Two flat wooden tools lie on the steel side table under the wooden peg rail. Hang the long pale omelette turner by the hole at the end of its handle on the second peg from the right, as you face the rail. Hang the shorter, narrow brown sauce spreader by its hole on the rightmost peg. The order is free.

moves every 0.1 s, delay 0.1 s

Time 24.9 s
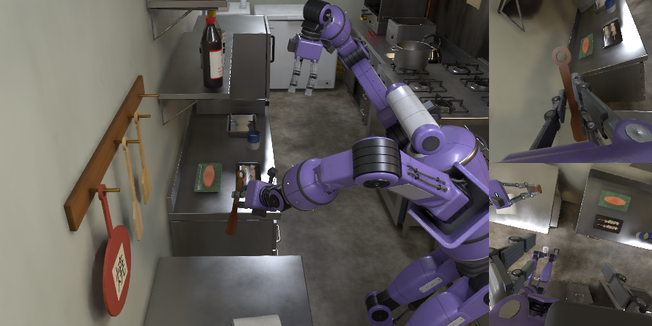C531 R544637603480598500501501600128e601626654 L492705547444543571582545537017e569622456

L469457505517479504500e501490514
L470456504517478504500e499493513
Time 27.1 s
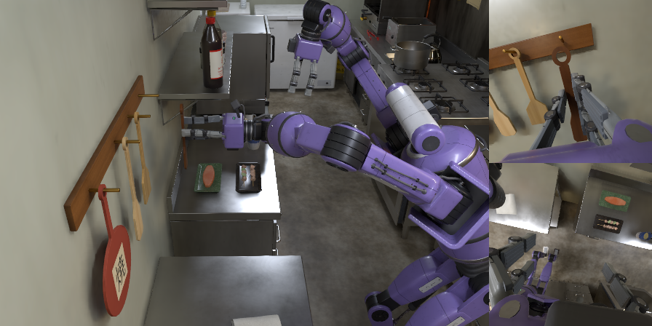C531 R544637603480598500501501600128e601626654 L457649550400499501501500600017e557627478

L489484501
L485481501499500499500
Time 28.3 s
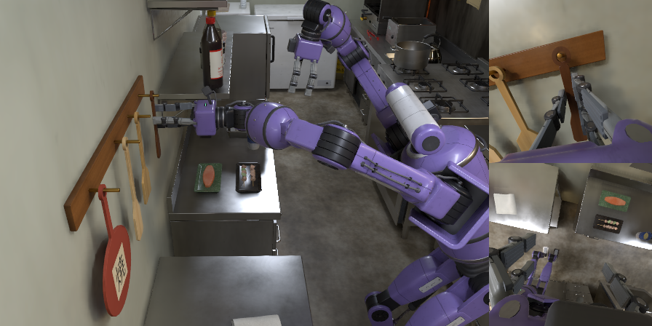C531 R544637603480598500501501600128e601626654 L436640550400500501501501600017e554631488

L494502500
L496502499
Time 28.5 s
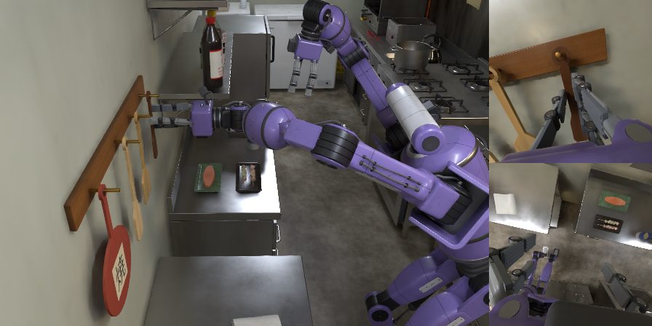C531 R544637603480598500501501600128e601626654 L434641550400500501501501600017e553632489

L498501500
hold
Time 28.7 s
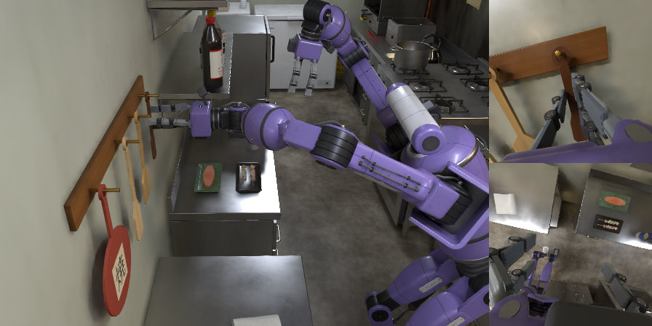C531 R544637603480598500501501600128e601626654 L434641550400500501501501600017e553632489

hold
L500500500500500500540
L500500500500500500540
L500501500500500500540
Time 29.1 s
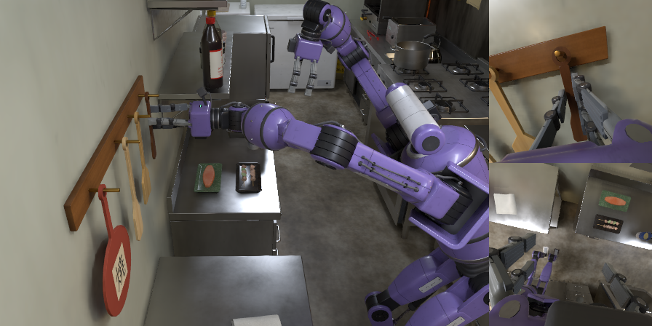C531 R544637603480598500501501600128e601626654 L434641550400500501501501600017e553632489

L500500500500500500540
L500500500500500500537
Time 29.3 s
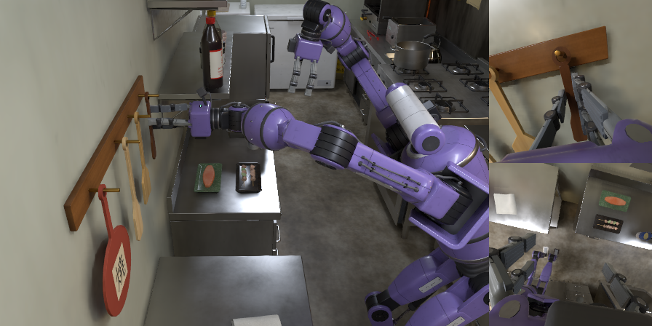C531 R544637603480598500501501600128e601626654 L434641550400500501501501600028e553632489

hold
hold
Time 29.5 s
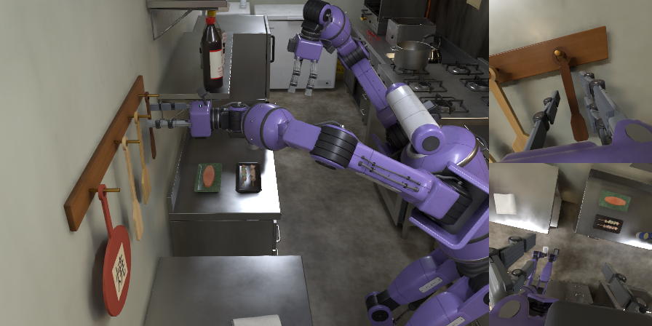C531 R544637603480598500501501600128e601626654 L434641550400500501501501600058e553632489

hold
hold
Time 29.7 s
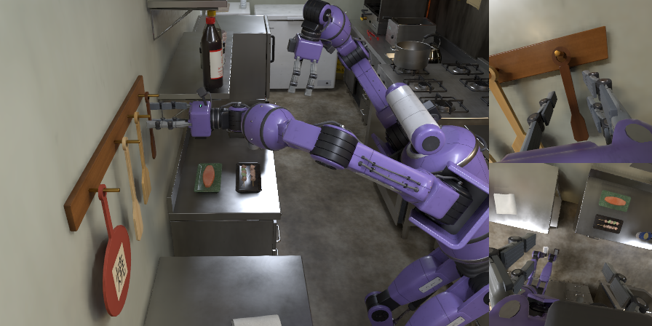C531 R544637603480598500501501600128e601626654 L434641550400500501501501600058e553632489

L504500500
L511500500
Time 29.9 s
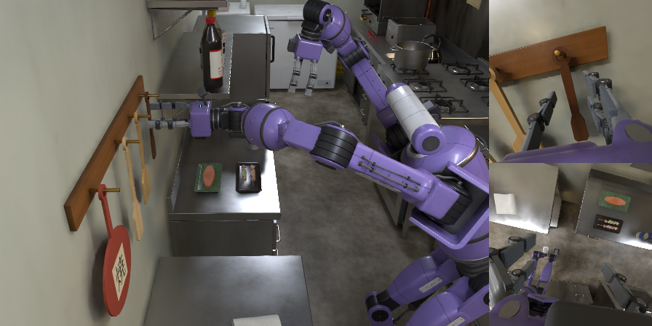C531 R544637603480598500501501600128e601626654 L434641550400500501501501600058e553632488

L520500500
L528499500
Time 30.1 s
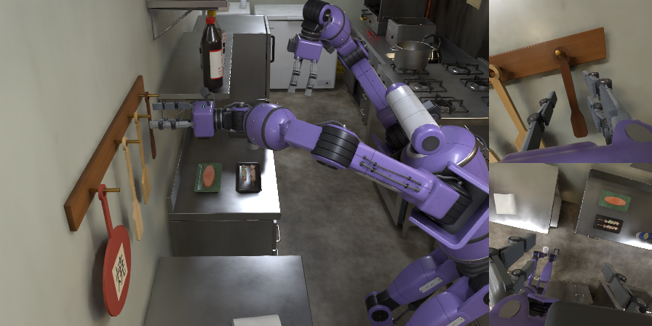C531 R544637603480598500501501600128e601626654 L438641550400500501501501600058e554630486

L535499500
L538500500e512485484
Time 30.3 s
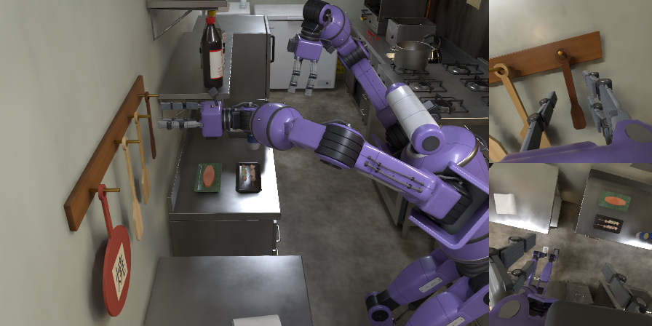C531 R544637603480598499501501600128e601626654 L446641550400500501501501600058e556628482

L536500500e512485487
L531500500e507493488
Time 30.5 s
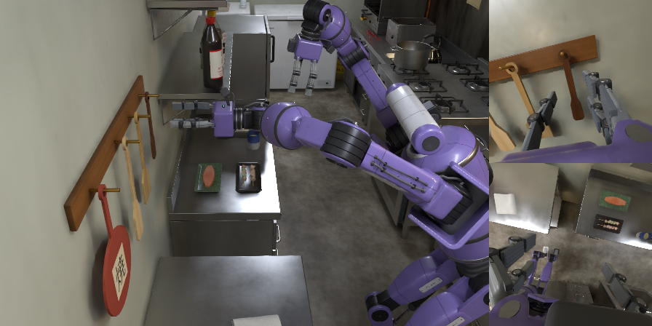C531 R544637603480598499501501600128e601626654 L454641550400500501501501600058e559624479

L522500500e502500489
L512501500e500503492
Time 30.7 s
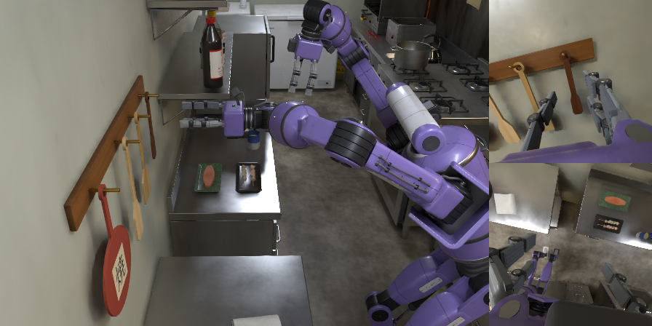C531 R544637603480598499501501600128e601626654 L460641550400500501501501600058e560624476

L505500500e499502497
hold
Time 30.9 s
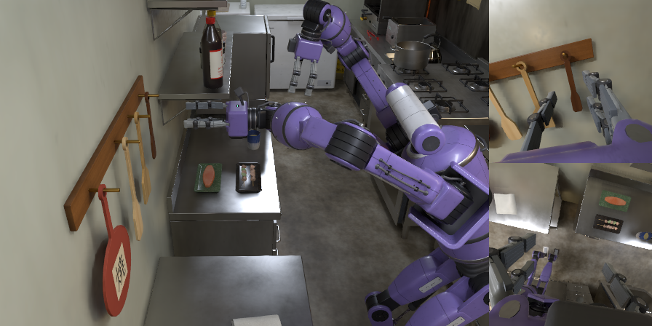C531 R544637603480598500501501600128e601626654 L461641550400500501501501600058e559625475

hold
hold
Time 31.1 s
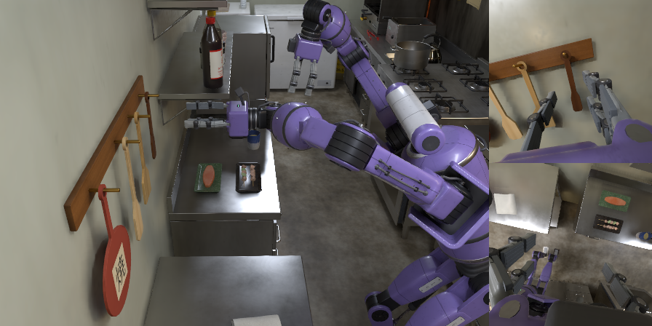C531 R544637603480598500501501600128e601626654 L461641550400500501501501600058e559625475

hold
hold
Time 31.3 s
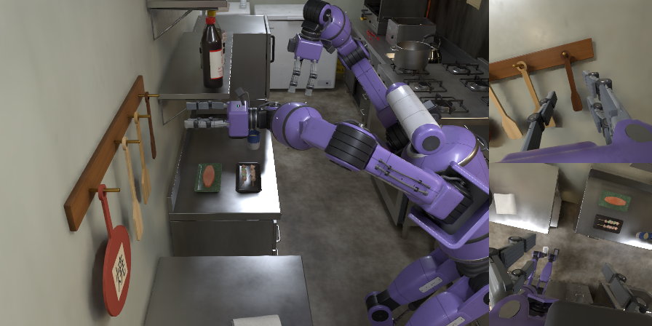C531 R544637603480598500501501600128e601626654 L461641550400500501501501600058e559625475

hold
hold
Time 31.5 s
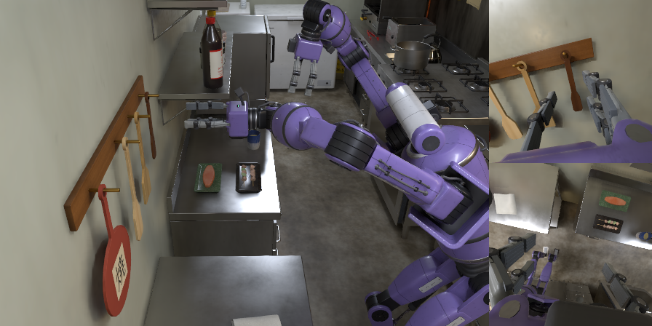C531 R544637603480598500501501600128e601626654 L461641550400500501501501600058e559625475

hold
hold
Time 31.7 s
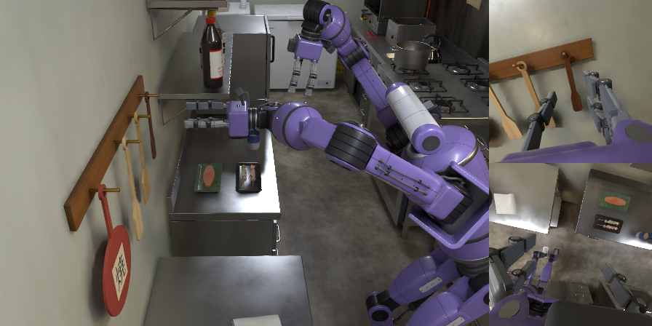C531 R544637603480598500501501600128e601626654 L461641550400500501501501600058e559625475

done
